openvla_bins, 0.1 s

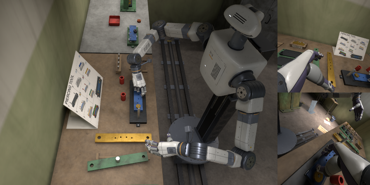R 14 -16 1463, -4 61 79, 35 75 -56, 42, tips 22 23 124, 24 79 126, 7 80 125, -10 40 66, -22 39 60. L 96 229 1082, -31 -18 93, 93 -26 26, 96, tips 15 12 123, 21 -106 124, 4 -106 125, -13 -107 122, -28 -104 102. Base. Camera 1219, 4 -61 -79

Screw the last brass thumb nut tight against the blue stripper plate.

126 127 128 128 128 128 140 127 126 128 128 128 128 128 128 128 128 128 128 128 128 128 128 128 128 128 128 128 255 128 128 128 128 128 128 128 128 128 128 128 128 128 128 128 128 128 128
